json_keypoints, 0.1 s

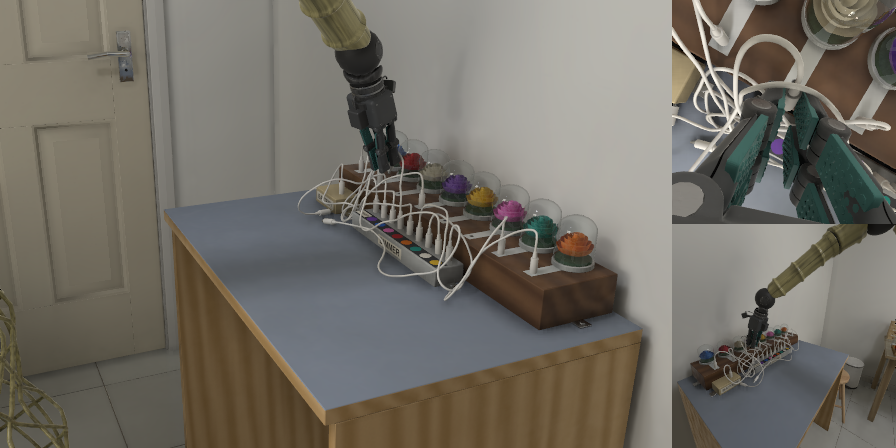R 905 67 149, 29 15 -94, 45 -89 -1, 11. Base. Camera 456 -1414 591, 22 91 -35, 97 -23 1
{"arm": {"points": [869.8, 48.4, 262.3, 898.0, 80.6, 149.2, 911.8, 53.0, 148.9]}, "base": [0.0, 0.0, 0.000]}

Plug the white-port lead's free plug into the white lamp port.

{"arm": {"points": [870.1, 59.0, 243.5, 910.0, 79.9, 131.8, 915.1, 60.6, 131.8]}, "base": [0.0, 0.0, -0.001]}
